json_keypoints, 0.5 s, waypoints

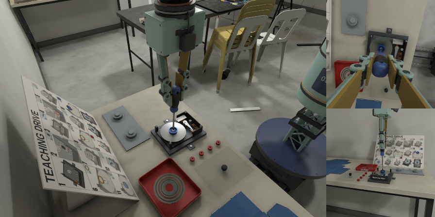R 907 -179 985, 0 0 -100, -100 0 0, 30. Base. Camera 1180 197 1360, -39 -62 -68, -84 55 -3
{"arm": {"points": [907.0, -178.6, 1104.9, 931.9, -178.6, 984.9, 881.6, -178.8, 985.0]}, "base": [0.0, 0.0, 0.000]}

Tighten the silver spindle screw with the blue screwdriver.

{"arm": {"points": [906.6, -180.7, 1101.8, 921.7, -194.9, 981.8, 891.5, -166.4, 981.8]}, "base": [-0.1, 0.1, 0.000]}
